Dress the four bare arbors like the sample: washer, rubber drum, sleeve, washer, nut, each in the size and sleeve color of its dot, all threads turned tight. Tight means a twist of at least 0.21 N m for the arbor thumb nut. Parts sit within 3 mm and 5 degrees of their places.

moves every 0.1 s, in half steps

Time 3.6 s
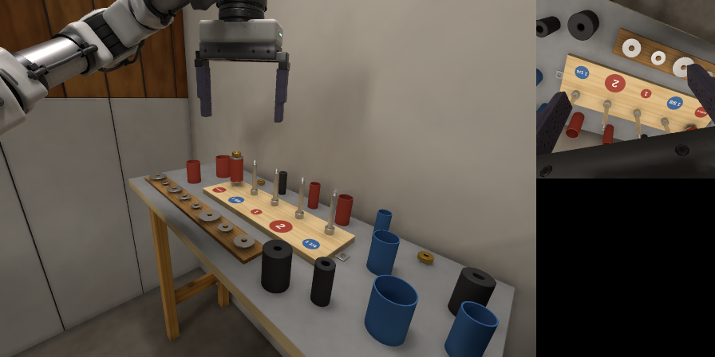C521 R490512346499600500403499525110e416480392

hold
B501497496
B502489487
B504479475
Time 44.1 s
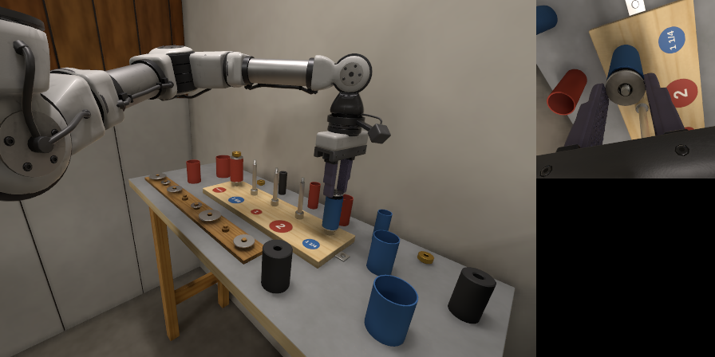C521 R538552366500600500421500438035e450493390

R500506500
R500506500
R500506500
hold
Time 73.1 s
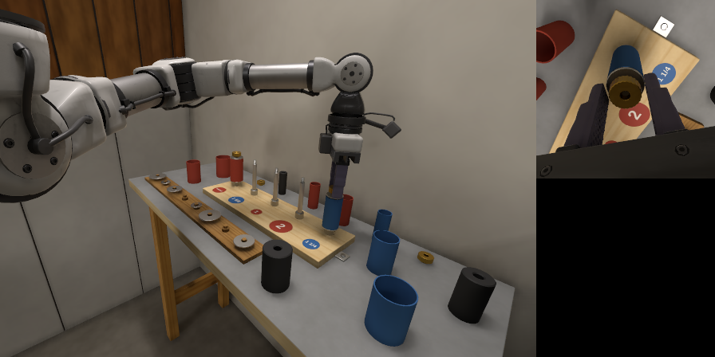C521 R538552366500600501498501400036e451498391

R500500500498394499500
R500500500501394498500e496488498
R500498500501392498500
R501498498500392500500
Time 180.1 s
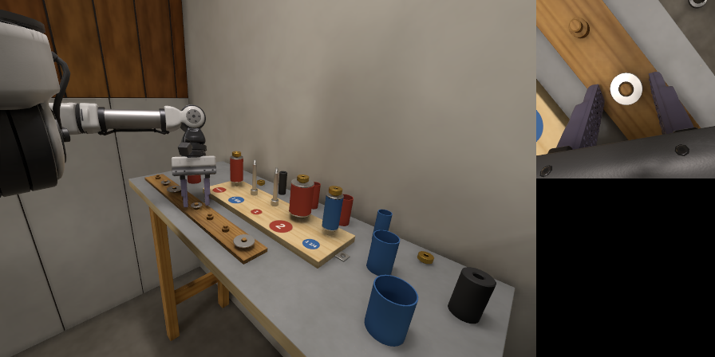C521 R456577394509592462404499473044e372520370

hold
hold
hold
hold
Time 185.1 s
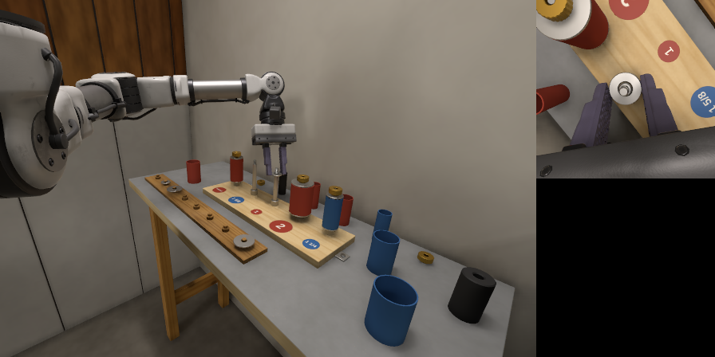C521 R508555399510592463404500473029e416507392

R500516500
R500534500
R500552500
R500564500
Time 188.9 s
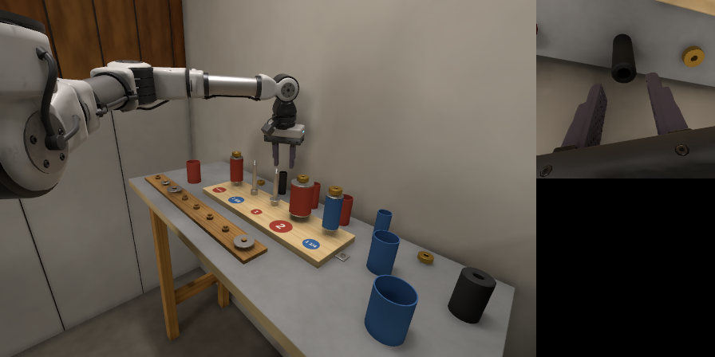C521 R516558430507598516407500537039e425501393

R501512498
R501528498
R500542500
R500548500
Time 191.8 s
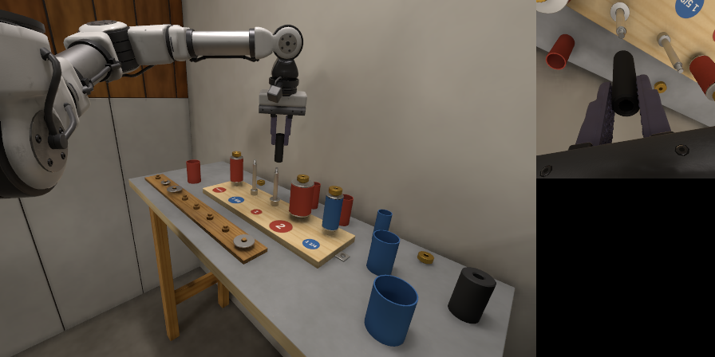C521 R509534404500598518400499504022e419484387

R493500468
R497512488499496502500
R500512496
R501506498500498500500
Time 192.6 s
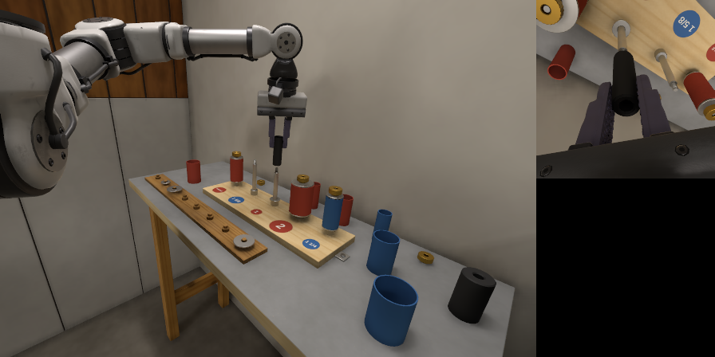C521 R508535400499599517400499499022e418483387

R500502500
R499506502
R501510503
R502510501
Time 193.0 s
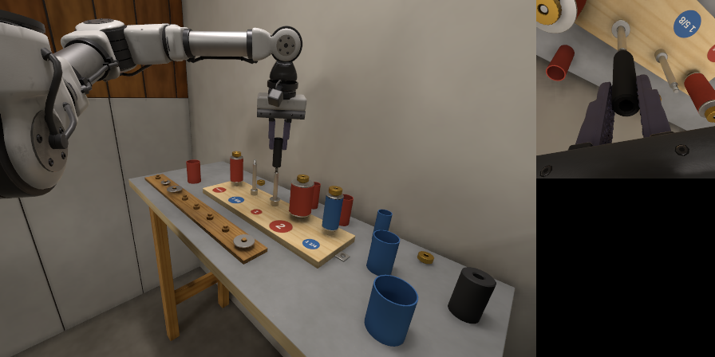C521 R508537400499599517400499499022e418484387

R500510500
R500510500
R500510500
R501512498
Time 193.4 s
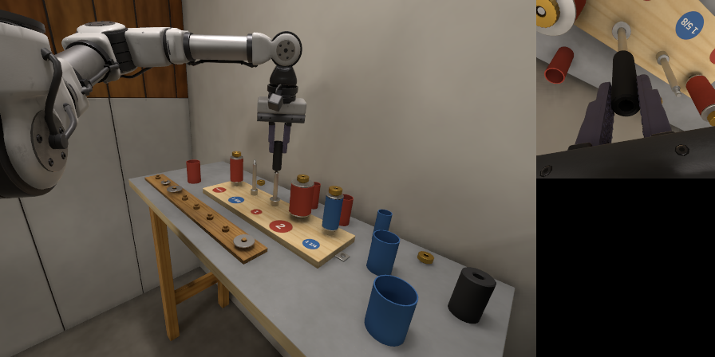C521 R508539400499598517400499499023e418485388

R500510500
R500508500
R500508500
R500508500
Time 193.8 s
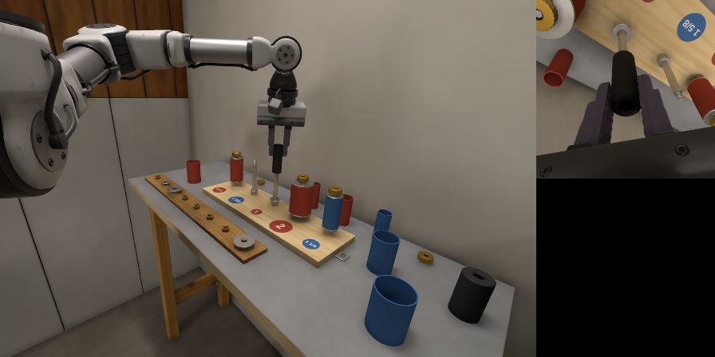C521 R508541400499599517400499499024e418486388

R500508500
R500510500
R500508500
R500504500501500498490
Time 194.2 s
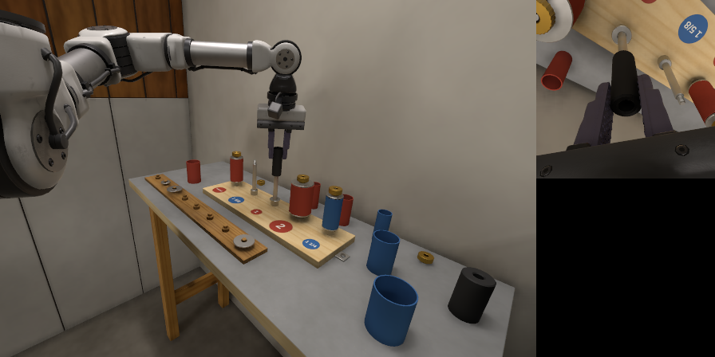C521 R508543400499598517400499499024e418486388

hold
hold
hold
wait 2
R500514500
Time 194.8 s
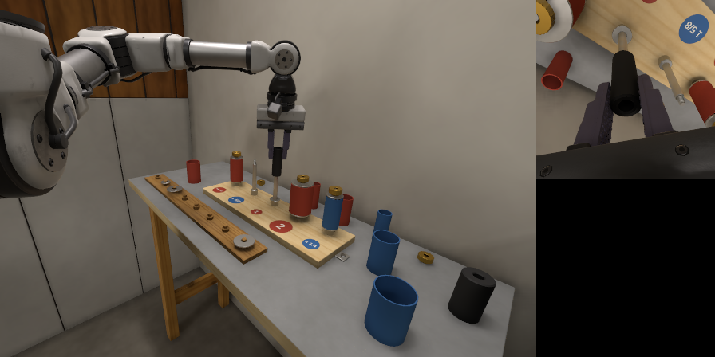C521 R508543400499598517400500499024e418487388

R500530500
R500550500
R500562500
R500560500
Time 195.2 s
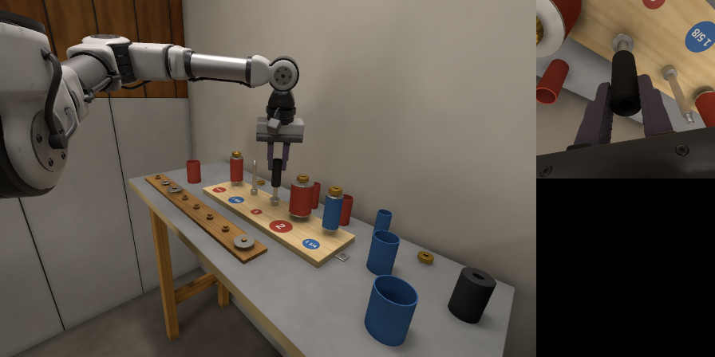C521 R508553400499598518400500499024e418491390

R500548500
R500532500
R500520500
R500510500
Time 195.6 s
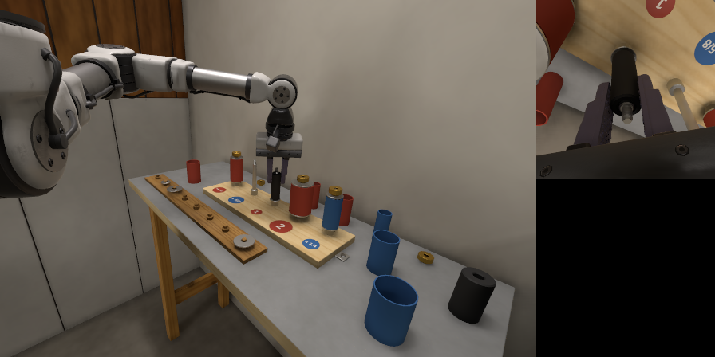C521 R508560400499598518400500499024e418494390

hold
hold
R500500500
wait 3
R500500500500500500510
hold
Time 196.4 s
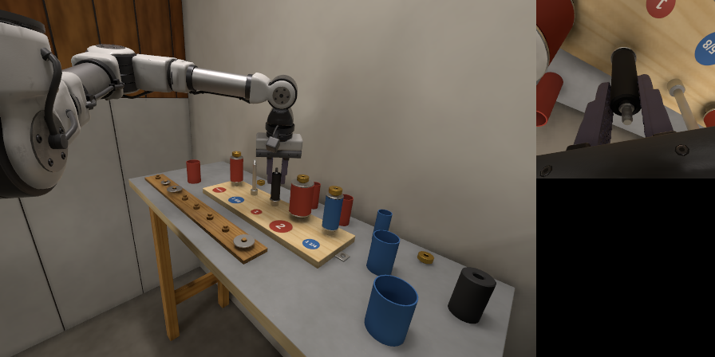C521 R508560400499598518400500499024e418494390

hold
hold
hold
hold
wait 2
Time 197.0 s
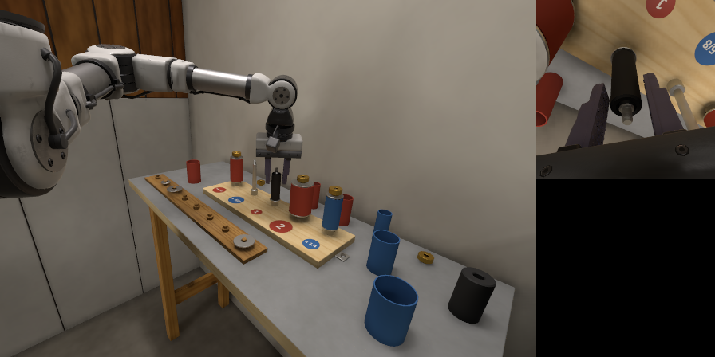C521 R508560400499598518400500499034e418494390

R500486500500504500500
R502466501498510499500
R502434501500520500500
R504410500500530500500
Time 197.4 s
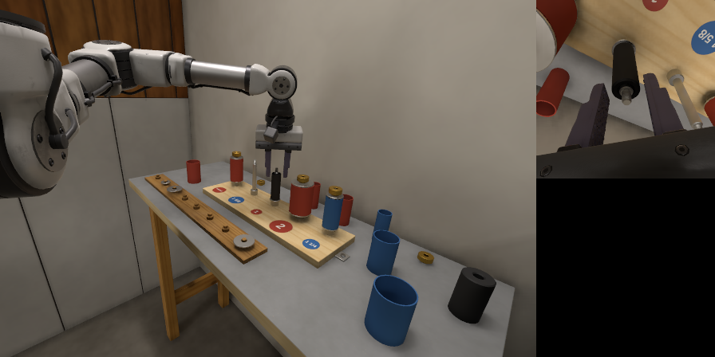C521 R509553400501599517400500506034e417491389

R511402501499534502500
R518410504499532502511
R531440509500526500500
R547472514500522500500
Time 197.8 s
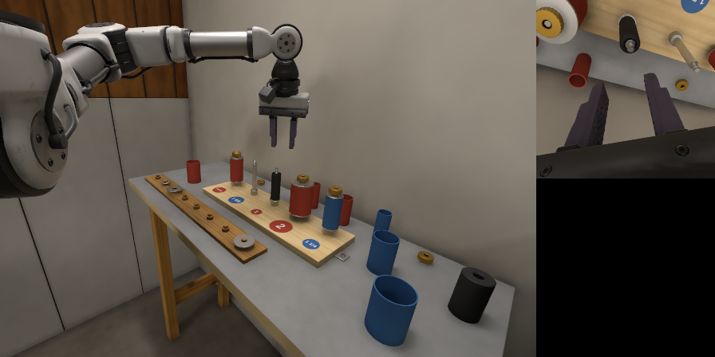C521 R513535401504599516404500529043e419485388

R571500519500526500500
R589522523500532500500
R589550523500536500500
R576572521501538498500
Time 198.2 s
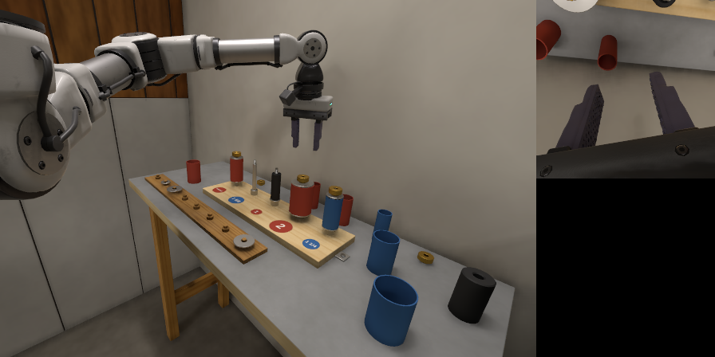C521 R529539406508599514413499550045e434489390

R553588514501536498500
R530588508501530498500
R514568502501522498500
R504542500501514498500
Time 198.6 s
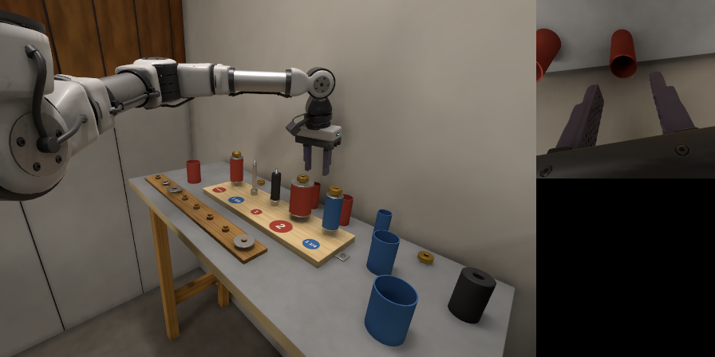C521 R537556408511599512426500568045e440500393

R500520500502508501500
hold
R500500500500500500500
R500500500
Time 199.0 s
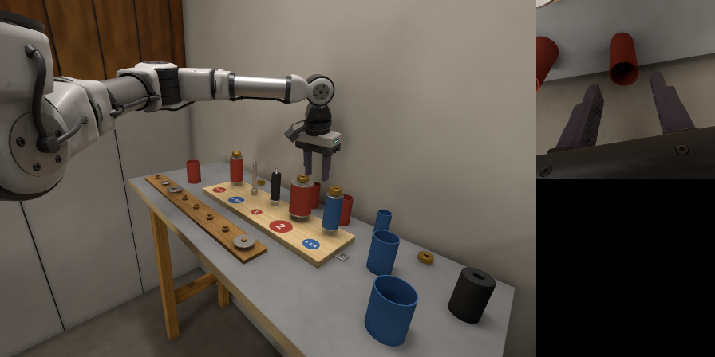C521 R537558408511599512429499570045e440501393

R500502500
R500514500
R500526500501498498500
R500540500
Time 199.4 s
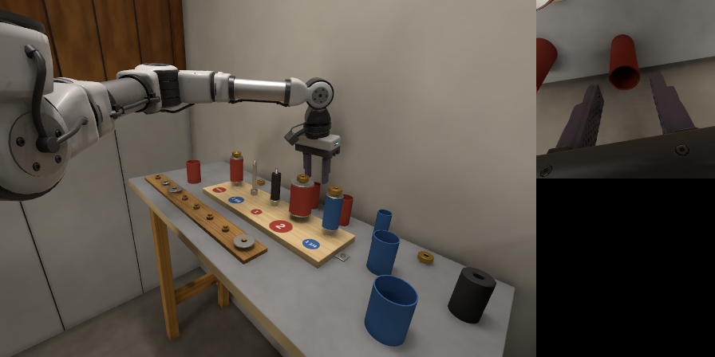C521 R537561408512599512428500570045e440502393

R500546500
R501540498
R500526500
R500512500
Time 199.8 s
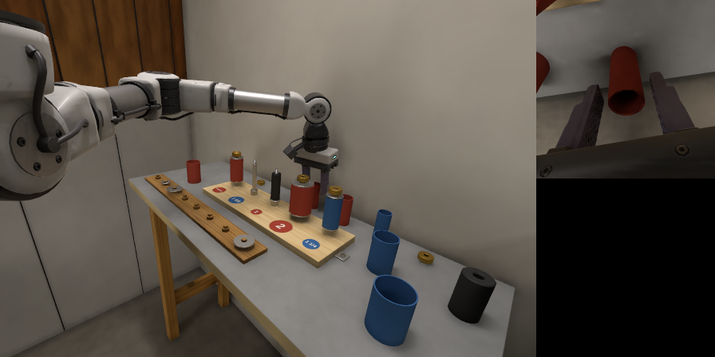C521 R537569408512598513428500570045e439506393

R500504500
hold
R500500500500500500479
hold
hold
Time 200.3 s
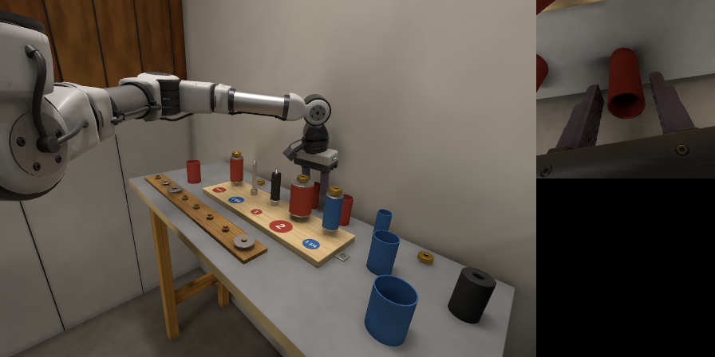C521 R537569408512598513428500570042e439506393

hold
hold
hold
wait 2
R500488500500496500500
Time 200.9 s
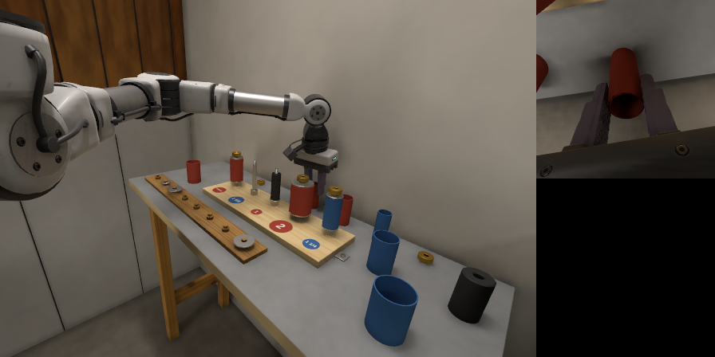C521 R537569408512598513428500570029e439506393

R498474499500492500500
R496454500500484500500
R491438500500474500500
R484428497499468502500
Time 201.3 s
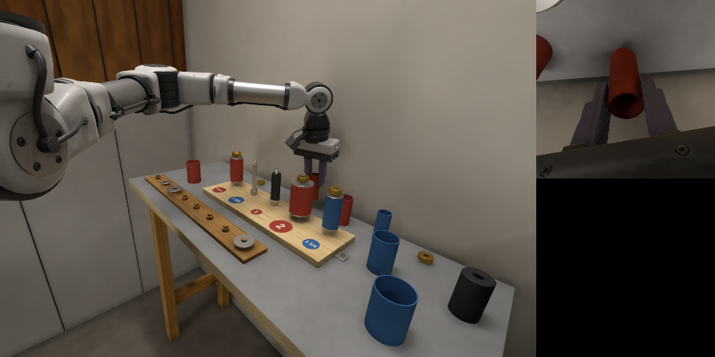C521 R536561408511598514420500561029e439501393

R476426495500466500500
R466430492500464500500
R456434490500464500500
R449440486499466502500
